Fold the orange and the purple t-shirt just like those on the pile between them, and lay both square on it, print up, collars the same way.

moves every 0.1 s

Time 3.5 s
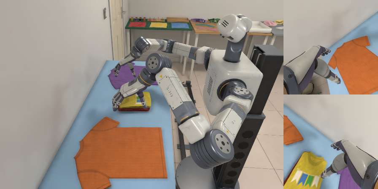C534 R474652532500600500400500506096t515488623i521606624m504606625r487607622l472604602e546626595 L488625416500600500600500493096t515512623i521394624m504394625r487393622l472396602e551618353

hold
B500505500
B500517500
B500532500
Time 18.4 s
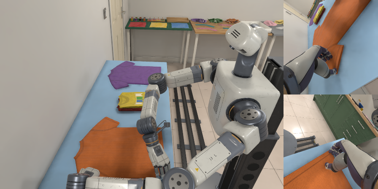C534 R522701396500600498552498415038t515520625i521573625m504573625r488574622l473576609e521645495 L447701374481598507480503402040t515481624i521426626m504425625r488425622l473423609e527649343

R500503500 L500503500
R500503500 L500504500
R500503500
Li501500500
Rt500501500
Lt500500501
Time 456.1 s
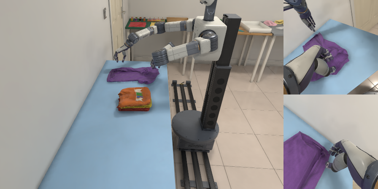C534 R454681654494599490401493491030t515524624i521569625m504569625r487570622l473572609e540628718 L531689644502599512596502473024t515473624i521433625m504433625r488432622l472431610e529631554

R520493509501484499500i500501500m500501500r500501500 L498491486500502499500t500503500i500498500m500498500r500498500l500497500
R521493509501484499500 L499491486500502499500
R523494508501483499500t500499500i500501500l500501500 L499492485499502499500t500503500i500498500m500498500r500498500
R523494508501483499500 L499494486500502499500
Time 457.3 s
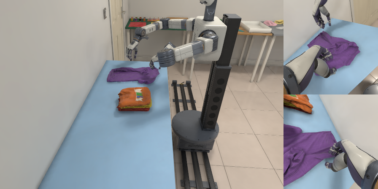C534 R480676660502600493427496431034t515522625i521571625m504571625r487572622l473574609e553624740 L530683627504599512594500467035t515478624i521428625m504428625r488427622l473425610e535622532

R519500499501485499500t500499500i500501500m500501500r500501500l500501500 L499497483i500498500m500498500r500499500l500499500
R520501499501485499500 L499498483500501500500i500499500r500499500
R519501499501485499500 L499499484500501500500t500501500i500499500r500499500l500499500
R519501499501486499500 L498499485500502500500
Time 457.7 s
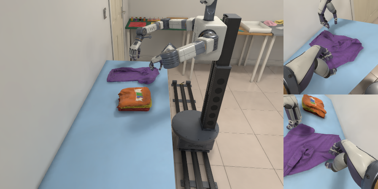C534 R489676659504600495446498416035t515522625i521572625m504572625r487573622l473575609e555625742 L529682620504599512594500465038t515480624i521427625m504426625r488426622l473424610e540621524

R519501498500486499500 L498499486r500499500l500499500
R519501498500486499500 L499499488
R517501499501487499500 L499500490
R514501500501489499500 L499500493
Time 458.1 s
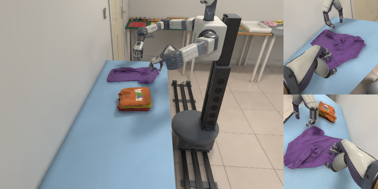C534 R496677659506600496461499408035t515522625i521572625m504572625r487573622l473575609e556626743 L529682615505599512593500464039t515480624i521426625m504426625r488425622l473424610e544620518

R510501499501492500500 L499500495500501500500
R506501499500496500500 L500500498
hold
hold
hold
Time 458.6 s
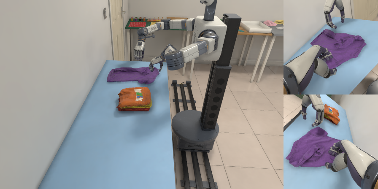C534 R499677659506600497468499405035t515522625i521572625m504572625r487573622l473575609e557627743 L529682614505599512593500463039t515480624i521426625m504426625r488425622l473424610e546619517

R502503497500501500500
R506507493500502500500
R510513489499504499500
R513516486499504499500
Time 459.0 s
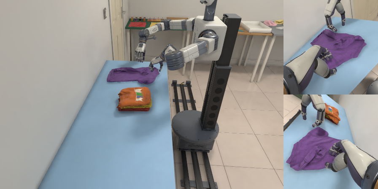C534 R501680656507600497465499406035t515522625i521572625m504572625r487573622l473575609e557628743 L529682614505599512593500463039t515480624i521426625m504426625r488425622l473424610e545619517

R514518485499504499500e500504499
R514517484499504500500
R513517484499504500500
R514517484498503500500t500501500i500499500m500499500r500499500l500499500
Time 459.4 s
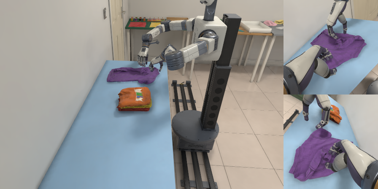C534 R507687650507600495460498408035t515522625i521572625m504572625r487573622l473575609e557630742 L529682614505599512593500463039t515480624i521426625m504426625r488425622l473424610e545619517

R514517483498503499500
R513517483498502499500
R510516487
R506515492499501500500
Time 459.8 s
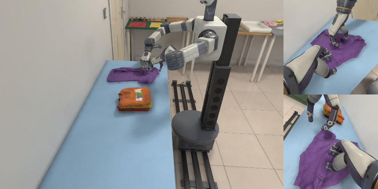C534 R512694643508599492457497410034t515522625i521571625m504571625r487572622l472574609e556635740 L529682614505599512593500463039t515480624i521426625m504426625r488425622l473424610e545619517

R502513497
R501513499
R500510500
R500508500
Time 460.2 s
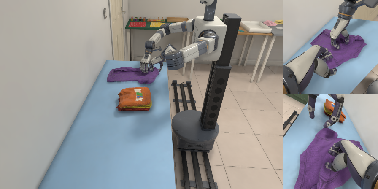C534 R513699642508599492457496410034t515522625i521571625m504571625r487572622l472574609e557637739 L529682614505599512593500463039t515480624i521426625m504426625r488425622l473424610e545619517

R500506500
R500504500
R500502500
hold
Rt500501500r500496500l500496500
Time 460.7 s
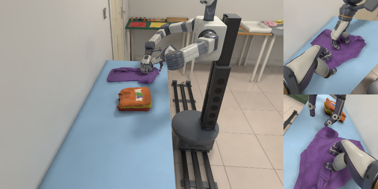C534 R513701642508599492457496410034t515523625i521571625m504571625r487572622l472574609e557638739 L529682614505599512593500463039t515480624i521426625m504426625r488425622l473424610e545619517

Rt501507499i500497500m500499500r500494500l500494500
Rt501512497i500494499m500498499
Rt501515496i500493498m500496499
Ri500494498r500498500l500498500
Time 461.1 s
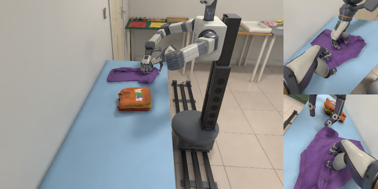C534 R513701642508599492457496410022t516531623i521567625m504570624r487566622l472568609e557638739 L529682614505599512593500463039t515480624i521426625m504426625r488425622l473424610e545619517

Rm500497500
R500501500t500503500i500498500m500498500r500498500l500498500
Rt500502500i500498500m500498500r500498500l500498500
Rt500502500i500498500m500498500r500498500l500498500
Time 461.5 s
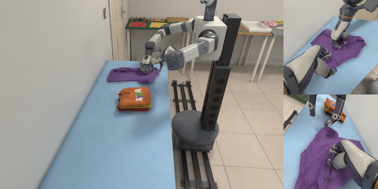C534 R513701642508599492457496410010t516539621i521562623m504566624r487564622l472566609e557638739 L529682614505599512593500463039t515480624i521426625m504426625r488425622l473424610e545619517

Rt500503500i500497500m500498500r500498500l500498500
Rm500498500r500498500l500498500
Rt500503500i500497500m500497500r500498500l500498500
Rt500503499m500497500r500497500l500497500
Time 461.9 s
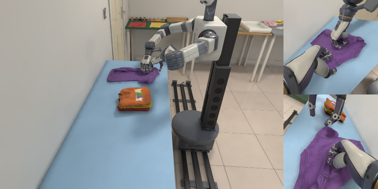C534 R513701642508599492457496410003t516542621i521559624m504563624r487561622l472563609e557638739 L529682614505599512593500463039t515480624i521426625m504426625r488425622l473424610e545619517

Rt500503499i500497500m500497500r500497500
Rt500503499r500497500l500498500
Ri500497499m500498499l500498500
Rt500503499r500498500
Rm500498499l500498500
Rm500499500
R500499500
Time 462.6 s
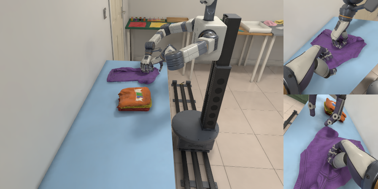C534 R513701642508599492457496410000t516544621i521557623m504559623r487557622l472559609e557638739 L529682614505599512593500463039t515480624i521426625m504426625r488425622l473424610e545619517

R500497500
R500494501m500499500
R500491502
R500488503
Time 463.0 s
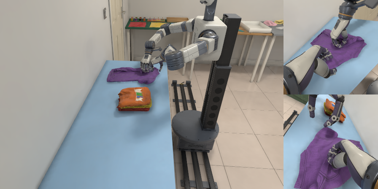C534 R513699642508599492457496410000t516544621i521557623m504559624r487557622l472558609e557637739 L529682614505599512593500463039t515480624i521426625m504426625r488425622l473424610e545619517

R500487504i499497500r500499500
R501484506500498500500t500502500e500488505
R500482508500497500500m500499500
R500483508500496500500t500503499r500499500l501499500
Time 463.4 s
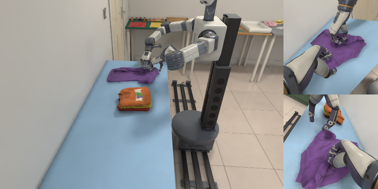C534 R513692645508599492459496409000t516545621i520556624m504559624r487556622l472558609e557633742 L529682614505599512593500463039t515480624i521426625m504426625r488425622l473424610e545619517

R501488507500497500500t501504499i500497499m500498500
R501493504r500499500l500498500
hold
Rt501504499i500496499m500498500r500499500
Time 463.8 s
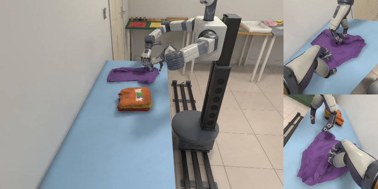C534 R513689647508599492461496408000t516545621i521556624m504558625r487555622l472556609e558632743 L529682614505599512593500463039t515480624i521426625m504426625r488425622l473424610e545619517

hold
Rr500499500
Rt501505498i500495498m500497499r500498500l500499500
Rt501507498
R501496502500499500500t501508497i500494498
R502492505
R503487510500499500500t501508497m501497499l500499500 L499501500
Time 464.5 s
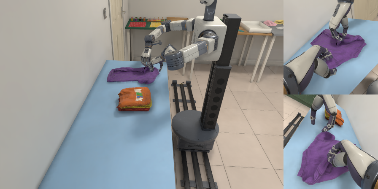C534 R513687648508599492462496408000t516546621i521555624m504557625r487553622l472555609e559631744 L529682614505599512593500463039t515480624i521426625m504426625r488425622l473424610e545619517

R504485513499498500500i499493498 L498502501
R504484514 L498504502
R504485515498498501500m500496498r500499500 L498506503t500499500
R504487516498497501500t501509496l501499500 L497508503499499501500t500500501e495503506
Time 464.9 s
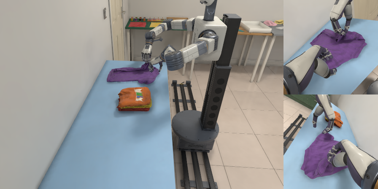C534 R515681653508599491464494407000t516546622i521555625m504557625r487552622l472554609e563628749 L528684615505599511593500463039t515480624i521426625m504426625r488425622l473424610e545620517

R504489516498497500500 L496511504499498501500t500500501r500501500l500501500e493503509
R503490517498497500500 L495514505500497502500t500495499i500503500m500501500
R503491517498497501500 L495516504500497502500t500498499i499500500m500499500r500502500
R503492518498497501500 L497516503i500501500m500501500
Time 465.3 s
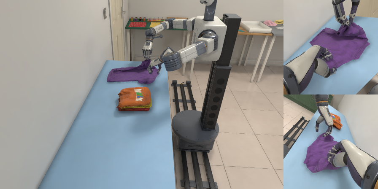C534 R516677660507599488468491406000t516546622i521555625m504557625r487552622l473553609e569627753 L526689616502599511594502466035t515477624i521428625m504426625r488427622l473424610e543623521

R503493519497497500500 L497515503499498501500t500502500
R502494519497497501500 L499514502
R501497520497497501500 L500514501
R501500520497497501500 L500513499
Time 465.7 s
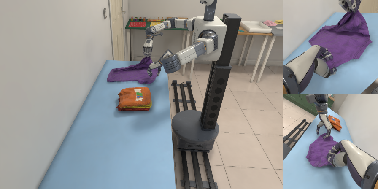C534 R517674668506599484473487405000t516546622i521555625m504557625r487552622l473553609e575627757 L525695617501599510595502468036t515479624i521428625m504427625r488427622l473424610e542628523

R501502521496498501500 L500513499
R501505521496498501500 L500511500
R501508522496498501500 L500510500
R500511522495499500500e515501507 L500508500
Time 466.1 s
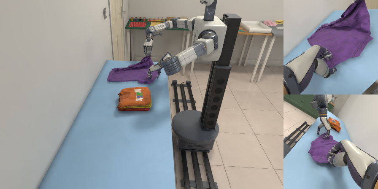C534 R518676676505598479476481405000t516546622i521555625m504557625r487552622l473553609e582628760 L525700617501599510595502468036t515479624i521428625m504427625r488428622l473424610e543631523

R500511521495499501500 L500507500
R500512519496499501500 L500505500
R500512517497500501500 L500504500t500501500r500503500l500504500e499500501
R500513517497500500500 L499502501501500502500t500496500i500502500r500505500l500506500e500501500
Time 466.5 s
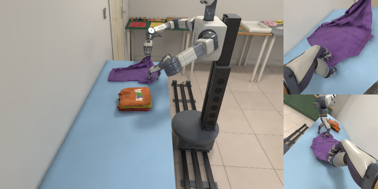C534 R518681684504596473477475406000t516546622i521555625m504557625r487552622l473553609e587629762 L525702617501599510595502468036t515479624i521428625m504428625r488428622l473425610e543632523

R500514517497500500500 L498502501502500504500t500497500i500504500m500504500r500503500l500502500e502504499
R499515516497500501500 L498502501502500504500t500496501m500504501l500502499
R499515514497500501500 L497502500i500505500r500502500l500503499
R499515512 L496503500500500501500t500495500i500503500m500504500l500503500
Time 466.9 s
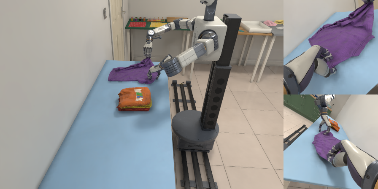C534 R518687690503595469477470407000t516546622i521555625m504557625r487552622l473553609e589631763 L524701618497599512594507468031t515478625i521432625m504431625r488432622l473430609e543633523

R499514510498500500500 L496503500500500502500t500496499i500501500m500501500r500506500l500505500
R499514508498500500500 L496504500t501489498i500503499m500502499r500506500l500505500
R499513508498500501500 L497503501501499502500t501487497i500505499m500503499
R499511506 L496503501501499502500t501483496i499507498m500504499
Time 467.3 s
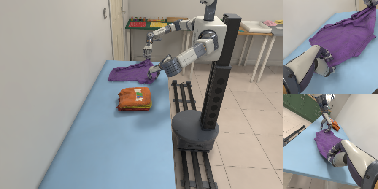C534 R518692694502594466478467408000t516546622i521555625m504557625r487552622l473553609e590633763 L523702618495599513594509468019t515469623i521436625m504435624r488438622l472436609e543633523

R499510505499500500500 L497502501501500503500t501487496i499507498m500504499l500502500
R500508504 L498501500m500503500r500501500l500502500
R500507503499500500500 L498500500501500503500t500495499i500504500m500502500r500502500l500502500
R500506502 Lt500502502i500500501l500502500
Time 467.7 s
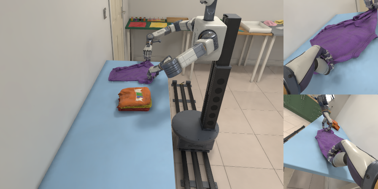C534 R517696696502594465478466409000t516546622i521555625m504557625r487552622l473553609e591635762 L522702618491599514594513468002t516458620i520442623m504439624r488440622l472438609e544635523

R500505501 Lt499506503i501498501m500500501r500502500l500502500
R500503501 L499500500500500501500t499504502i500500501m500501501r500503500l500503500
R500503501 Lt500501501
L500501500i500502500m500501500r500502500l500502500
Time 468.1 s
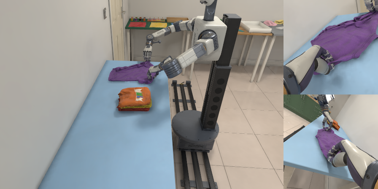C534 R517697696502593464478466409000t516546622i521555625m504557625r487552622l473553609e591636762 L522702618489598514594515468005t516461622i521442625m504440625r488443622l472441609e544635523

Lt500499500i500502499m500502500r500502500l500502500
Lt500498500i500503500r500502500l500502500
Lt500496499i500503500m500502500
Lt500495498i500504499m500503499r500501500l500502500
Lt500493497i500505498m500504499r500502500
Lt500492497i500505498
Lt500490497i500506498m500503499l500501500
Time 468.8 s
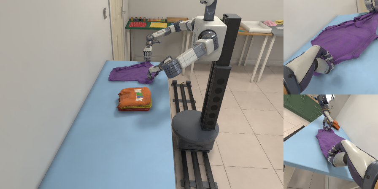C534 R517698696502593464478466409000t516546622i521555625m504557625r487552622l473553609e590636762 L521702618489598514594515468000t516458622i521444625m504443624r488447622l472445609e544635523

Lm500503499
Lt500490496i499507497
R500502500t501504498i500495498m500497499r500502500l499502500 Lt500490496i499508497m500504499r500501500l500501500
R500504501501500500500t500495501i500501500m500501500r500506500l499506500
R500505501502500499500t499486503i500507501m500506501r500507499l500508500
R500504501503500499500t499487503i500506501m500505501r500508500l500507500
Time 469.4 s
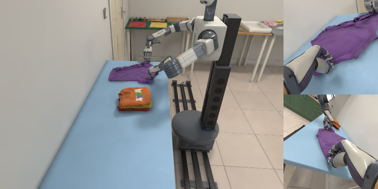C534 R517699696503594466477467408002t515541623i521557625m504558625r487557621l472559609e590636762 L521702618489598514594515468000t516458622i521444625m504444625r488448622l472446609e544635523

R499502501503500500500t500485501i500510500m500509500r500511500l500508500
R499500501503500500500t500494501i500503500m500503500r500505500l500505500
R500497502502500499500t500492500i500508500m500508500r500508500l500510500
R500494502502500499500t500496500i500504500m500504500r500504500l500506500
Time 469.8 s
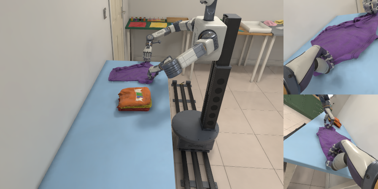C534 R517699697503595469477471407023t515528625i521566626m504566625r487566621l472568609e590635762 L521702618489598514594515468000t516458622i521444625m504444625r488448622l472446609e544635523

R501489501503502499500t500494500i500506500m500506500r500506500l500507500
R501484499504504499500t500497500i500503500m500502500r500503500l500503500e504486505 Lt501489496
R502483499504505499500t500497500i500503500m500503500r500503500l500503500
R502486498503506499500
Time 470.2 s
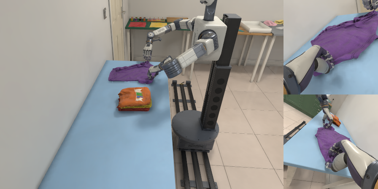C534 R518694697503596473474475407033t515523625i521571626m504571625r487571621l472574609e591631764 L521702618489598514594515468000t516458622i521444625m504444625r488448622l472446609e544635523

R504487496503507499500
R504486495503509499500t500499500i500501500r500501500
R505486494503511499500
R505489492503512498500
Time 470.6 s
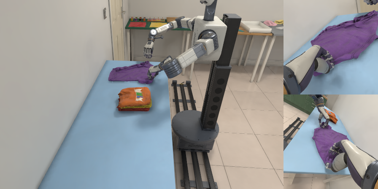C534 R519688696502598478461480410036t515521624i521573626m504573625r487573621l472575609e595627766 L521702618489598514594515468000t516458622i521444625m504444625r488448622l472446609e544635523

R506493491504513498500
R506495490504514498500t500499500m500501500
R507497487504516497500
R507498485504518497500
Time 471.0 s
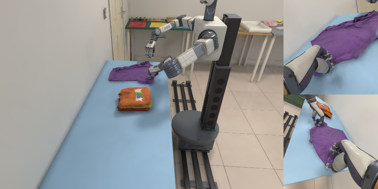C534 R522686692501599483443487419037t515521624i521573626m504573625r487573622l472575609e598624767 L522702618489598514594515468000t516458622i521444625m504444625r488448622l472446609e544635523

R507498483503519497500
R507498483502519497500
R506499486502517498500
R505500489502515498500
